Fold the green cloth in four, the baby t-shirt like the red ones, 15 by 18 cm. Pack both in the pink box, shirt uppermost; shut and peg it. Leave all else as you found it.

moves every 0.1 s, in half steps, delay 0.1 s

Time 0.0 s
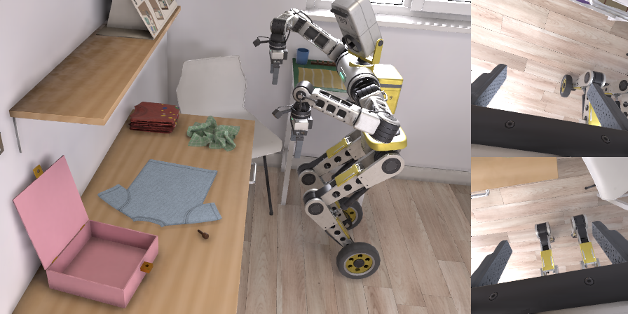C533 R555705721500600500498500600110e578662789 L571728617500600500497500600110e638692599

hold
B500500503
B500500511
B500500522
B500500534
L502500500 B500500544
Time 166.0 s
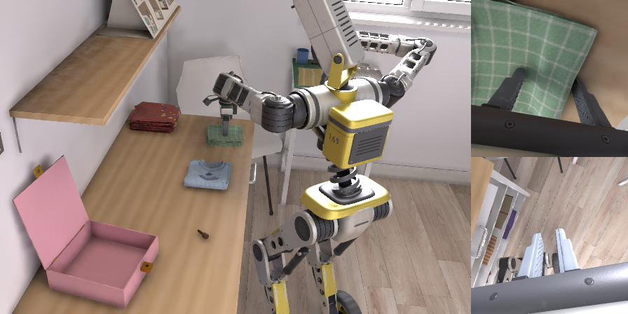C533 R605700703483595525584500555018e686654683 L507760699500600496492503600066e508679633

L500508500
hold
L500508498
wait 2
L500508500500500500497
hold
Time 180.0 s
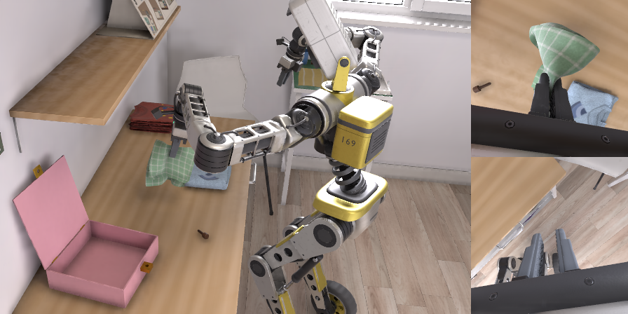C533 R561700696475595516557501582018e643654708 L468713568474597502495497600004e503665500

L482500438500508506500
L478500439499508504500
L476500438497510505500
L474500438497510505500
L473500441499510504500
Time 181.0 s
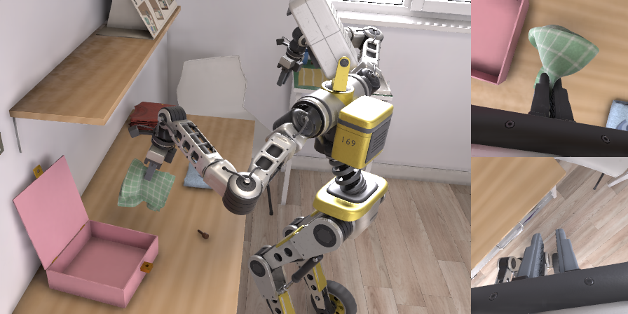C533 R561700696475595517557500582018e643654708 L454713535466594506513498599004e522685486

L466498440499508504500
L468498440500508506500
L471500441500510506500
L471502441499510504500
L472502439499506502500e500508502
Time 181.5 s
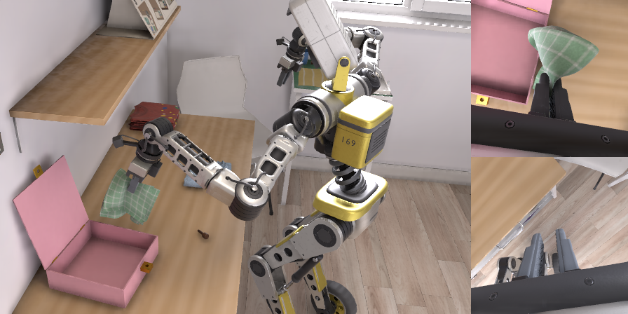C533 R561700696475595517557500582018e643654708 L445712519463592509522499598004e526688484

L474502438
L474502438
L474504438
L474506438
L476508438
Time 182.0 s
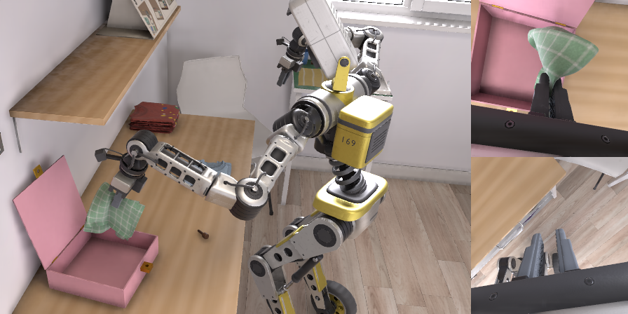C533 R561700696475595517557500582018e643654708 L438713502463592509524500597004e525688485

L478510437
L478512439e489496505
L481514441e485496506
L484520444
L487528450498500499500
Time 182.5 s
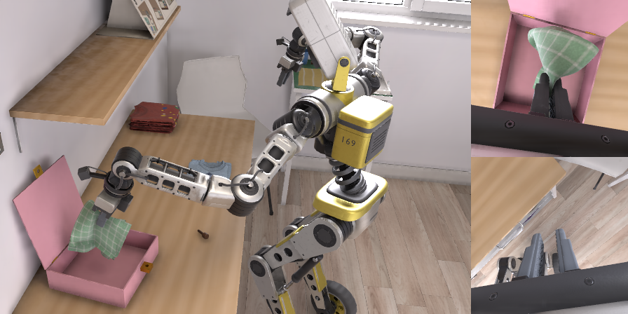C533 R561700696475595517557500582018e643654708 L433717486463592510524499597004e523686485

L489532457
L492528467
L495520479500500498500
L498510490
hold
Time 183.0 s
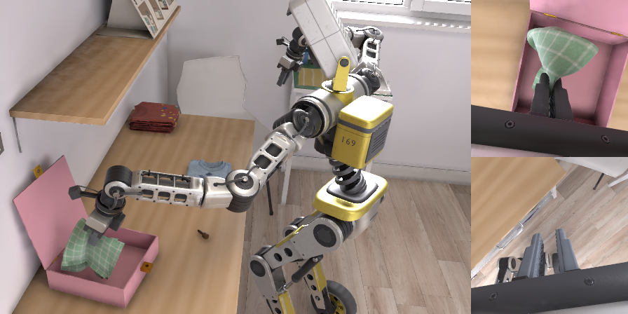C533 R561700696475595517557500582018e643654708 L430724477464593509524500597004e520684487

hold
hold
hold
hold
hold
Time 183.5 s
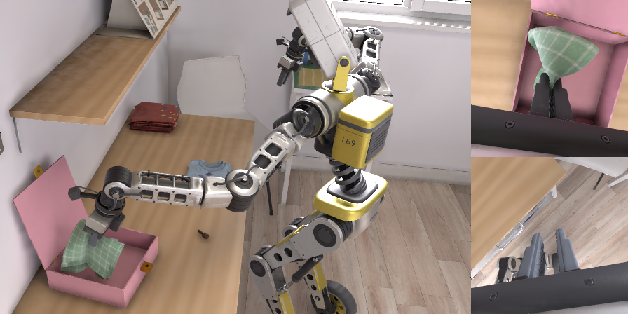C533 R561700696475595517557500582018e643654708 L430724477464593509524500597004e520683487

hold
hold
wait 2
L498502500496500499500
L497506503491500498500
L495508505484500496500
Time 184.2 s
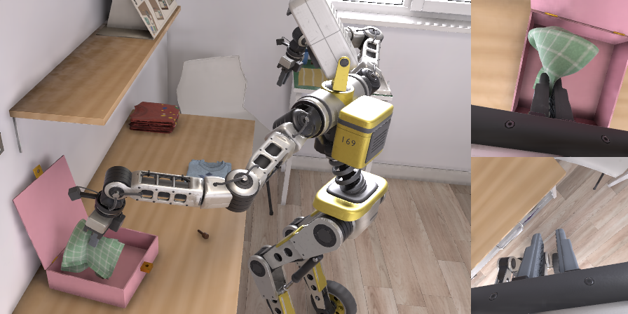C533 R561700696475595517557500582018e643654708 L430724477465593508524501597004e520683487

L493512506480500493500
L493514506477498489500
L495514505477498489500
L495514503475498492500
L497516503476498494500
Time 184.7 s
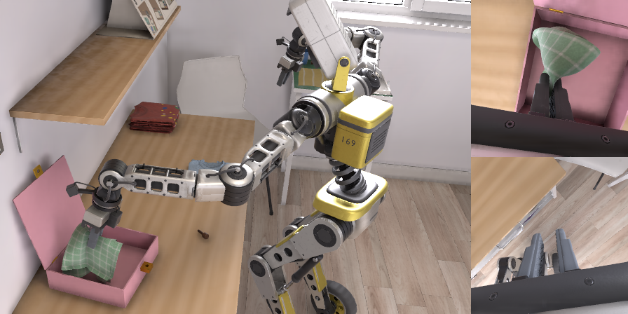C533 R561700696475595517557500582018e643654708 L429727478471595490523517596004e516679488

L500516502474498496500
L500514500474498496500
L500514498475496498500
L500514498475496498500
L500516500475498498500
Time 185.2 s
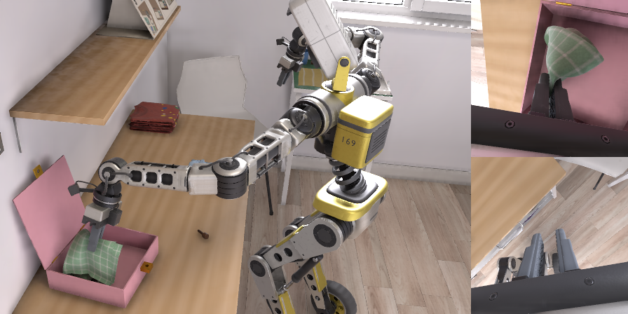C533 R561700696475595517557500582018e643654708 L428731478476591467522538590004e513676490

L501518504475498498500
L502520510483498498500
L503522514491498498500
L504526517
L505526519500498498500
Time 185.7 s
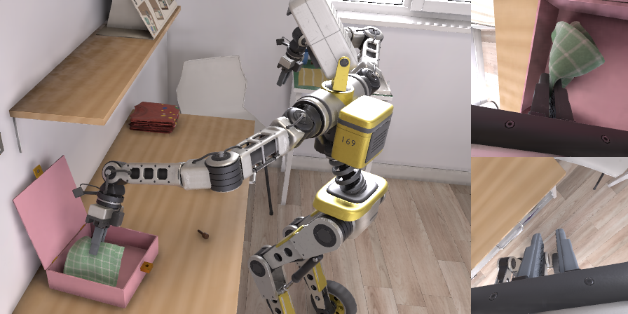C533 R561700696475595517557500582018e643654708 L429737480478584451521554582004e510674493

L505526521503498497500
L505526521509498496500
L505528521511500495500
L505528521511500495500
L505526521513500495500
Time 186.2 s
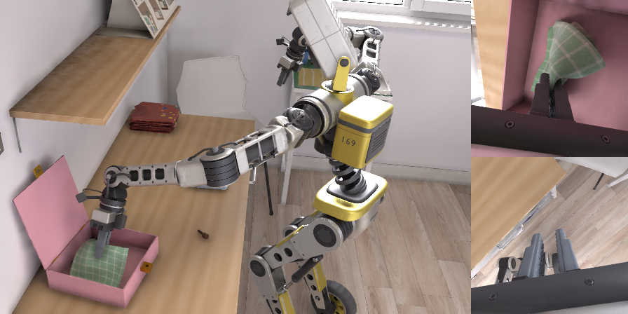C533 R561700696475595517557500582018e643654708 L430744486481587454521549585004e507673495

L505526521515500494500
L506526523515500494500
L506526523517498496500
L504524524519498495500
L505522521519500495500
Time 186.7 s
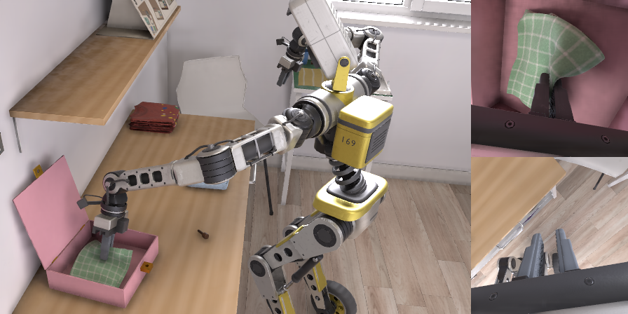C533 R561700696475595517557500582018e643654708 L432751492486593466522536591004e505672497

L504516517514502497500
L502510510510500498500e502506501
L501504506
L500502502502500500500
hold
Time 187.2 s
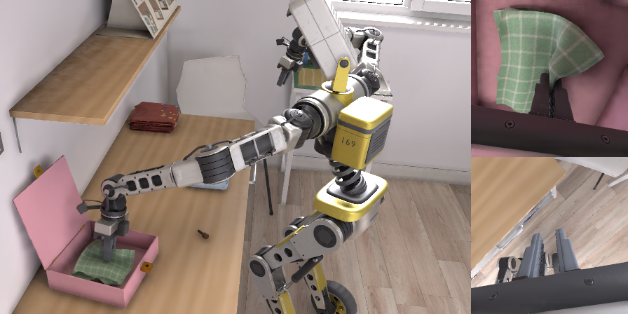C533 R561700696475595517557500582018e643654708 L433755496489597477523525594004e504673498

hold
hold
L500500500500500500522
hold
hold
hold
